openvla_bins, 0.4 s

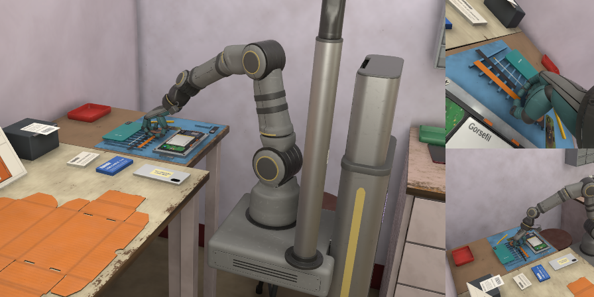R -215 -34 1542, -7 93 37, -93 -19 32, 1, tips 14 28 90, 15 48 92, 5 37 57. Base. Camera 581, 3 -92 -39

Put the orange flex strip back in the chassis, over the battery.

128 122 126 122 127 131 0 128 128 128 128 128 128 128 128 128 128 128 128
